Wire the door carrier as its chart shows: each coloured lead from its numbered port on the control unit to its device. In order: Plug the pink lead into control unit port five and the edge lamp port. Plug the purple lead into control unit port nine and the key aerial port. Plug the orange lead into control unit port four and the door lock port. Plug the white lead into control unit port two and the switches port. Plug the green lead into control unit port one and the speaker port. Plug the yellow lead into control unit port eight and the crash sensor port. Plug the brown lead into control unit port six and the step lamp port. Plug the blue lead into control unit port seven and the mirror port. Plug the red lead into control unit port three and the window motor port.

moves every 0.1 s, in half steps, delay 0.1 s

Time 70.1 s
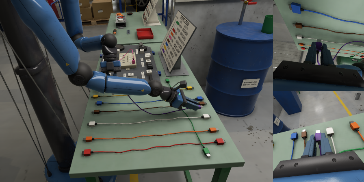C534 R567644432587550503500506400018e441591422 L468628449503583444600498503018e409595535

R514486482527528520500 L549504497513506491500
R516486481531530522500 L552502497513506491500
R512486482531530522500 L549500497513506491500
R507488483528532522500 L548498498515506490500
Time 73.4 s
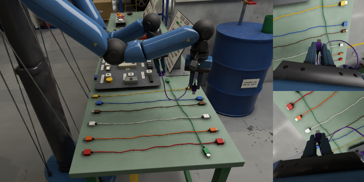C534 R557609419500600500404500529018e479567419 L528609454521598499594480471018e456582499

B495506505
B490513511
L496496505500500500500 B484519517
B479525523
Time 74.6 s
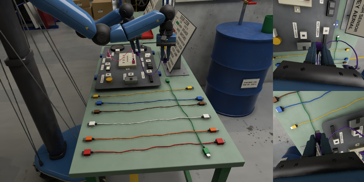C534 R534609491500600500400500507018e459567471 L497609519520598504598480493018e420582543

B472534530
B475530527
B479524522
B485518516
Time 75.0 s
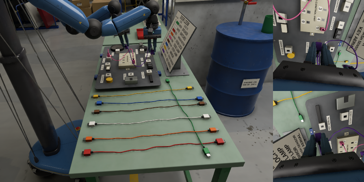C534 R519609519500600500400500498018e446567493 L480609543520598505598480502018e400582561

B490512511
B496506505
hold
hold
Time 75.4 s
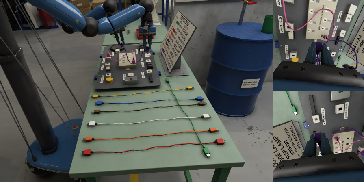C534 R515609526500600500400500495018e441567500 L475609549520598506598480504018e393582567

hold
hold
hold
hold
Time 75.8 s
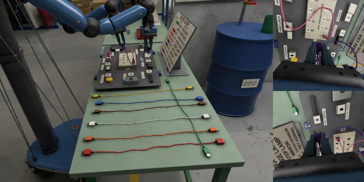C534 R515610526500600500400500495018e441567500 L476609549520598506598480504018e393581567

hold
hold
hold
hold
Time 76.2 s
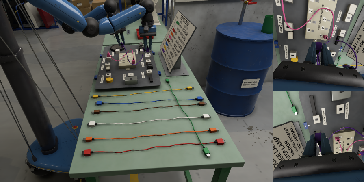C534 R515609526500600500400500495018e441567500 L475609549520598506598480504018e393582567

R500516490515498504500 L496522508484504509500
R499534481531496505500 L494542516467508516500
R498536477536498506500 L494544519460508516500
R501530477536500506500 L493536517459506515500
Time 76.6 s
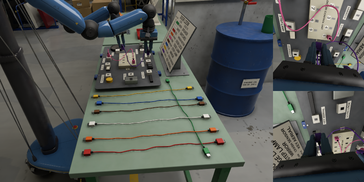C534 R515614523497599515400498493018e441569496 L475615551512599490599488503018e393582571

R501526477537500503500 L493528517458504513500
R501520477537502501500 L494520516458502510500
R501516477535504497500 L493512515457500506500
R503514480532506497500 L495510513461498503500
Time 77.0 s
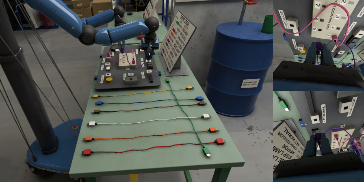C534 R516620518495591542400498494018e439572486 L474621554503591459600498503018e393583579

R500528490523504498500 L499522508472498502500
R503542500512502499500 L504538499486498500500
R503550505 L508548494
R505548507 L509548491
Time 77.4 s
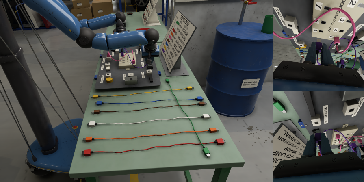C534 R516627517497584555400499496018e438574481 L474628555502582443600500504018e393583584

R503536505 L505536494500500500500
R500522503 L500524497
R498510501 L499512498
hold
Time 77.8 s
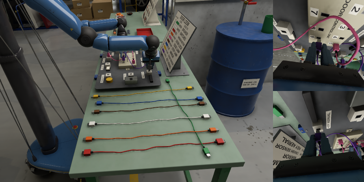C534 R517634518497584554400500496018e439572482 L475635554502582443600500504018e394582584

hold
hold
hold
hold
hold
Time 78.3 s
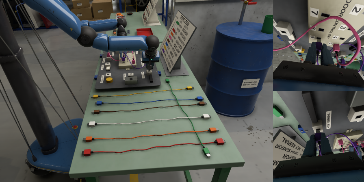C534 R517634518498584554400500496018e439572482 L475635554502582443600500504018e394582584

R496500501 L497498502
hold
R498500501
hold
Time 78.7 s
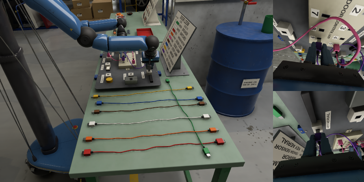C534 R516635518497584554400500496018e439573482 L474635554502582443600500504018e393583584

hold
L500502500
R500500500502500499500 L500504500
R500504500 L500504500
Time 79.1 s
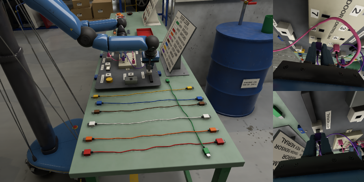C534 R517635518498584554400500496018e439572482 L474635555502582443600500504018e393583584

R500508500 L500506500
R500508500 L500510500
R500510500 L500512500
hold
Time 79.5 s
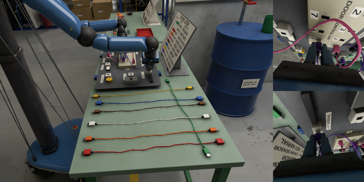C534 R516636518498584555400500496018e439572482 L474636555502582442600500504018e394582584

hold
hold
R502512499 L502514499
R502520499 L502520499
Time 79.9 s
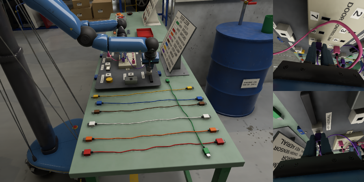C534 R516637518498583555400500496018e439572482 L474637554502582442600500504018e394582584

R502522499 L503522500
R502526499 L503528500
R502526499 L502526499
R503518500 L503518500
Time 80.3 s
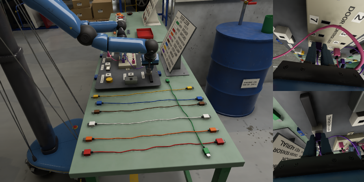C534 R516639518499583556400501496018e441571481 L474639555503581442600499504018e395582584

R502506499 L503508500
R502496499 L503498500
R502494499 L503496500
R502492499
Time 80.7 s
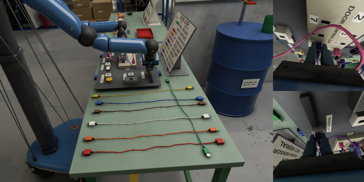C534 R516639518497583555400500496018e440572481 L474639554502582442600501504018e394582584

R502492499499500498500
hold
R499498498
hold
hold
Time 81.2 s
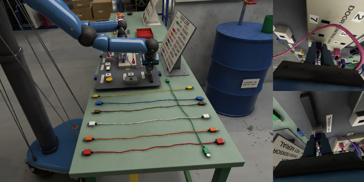C534 R516639518498584554400500496018e440572482 L474639554502582443600501504018e394582584

hold
R500498500
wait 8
R500500500500500500514 L503496500500500497514
hold
hold
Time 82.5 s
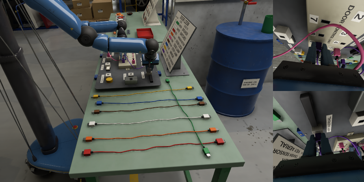C534 R516639518498584555400500496018e440572482 L474639554502582443600500504018e394582584

hold
hold
hold
R499486496 L498488504501500502500
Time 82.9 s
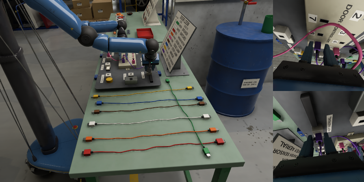C534 R516639518498584555400500496032e440572482 L475639555503582443600499504032e394582584

R499460488496498501500 L496466512506500501500
R500446486488496501500 L498454514513502498500
R497450495482496503500 L497458507523504498500
R496458508475496503500 L501464494530504498500
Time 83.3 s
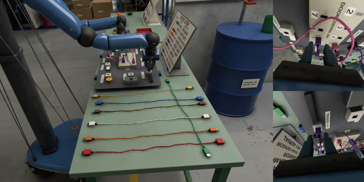C534 R517630516497587549400499494032e439573482 L474632557503586449600499503032e393583584

R497462517467494502500 L506466484538502495500
R499462523463496499500 L507462478546500492500
R500456524462500498500 L505454477548498488500
R499448526460502496500 L504444475544494483500
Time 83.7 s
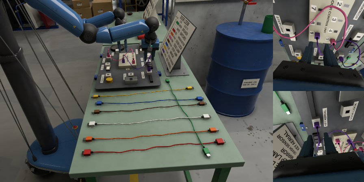C534 R516622520495596526400497492032e440571489 L476623553507597478600494501032e394582577

R498442528461504493500 L505432472542490480500
R499450523468506493500 L501442477532490482500
R498474511 L499470488516496491500
hold
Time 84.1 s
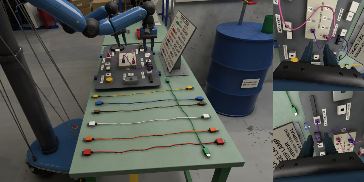C534 R516610525500600500400500496032e441567500 L476611548520598506598480503032e393581567

R500502500500500500500 L503500500500500500500
hold
hold
B501499499
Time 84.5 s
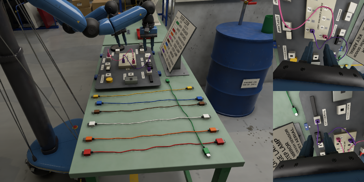C534 R516611525500600500400500496032e441567500 L477611548520598506598480504032e393581567

B504494495
B508486489
R505502497 B512478483
B516471478
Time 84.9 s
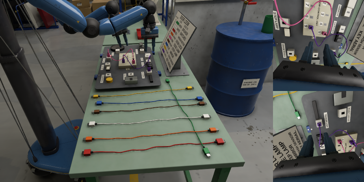C534 R518610519501600500400501498032e443567496 L480610543521598505598479501032e396581564

B520464473
B523459468
B525455465
B527451462
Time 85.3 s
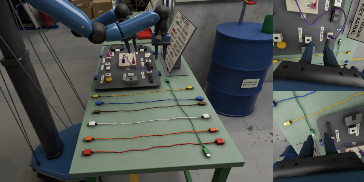C534 R534611484500600500400500509032e456567468 L497611512521598504597480491032e417581541

B528448460
B528447459
B528447459
B528448459
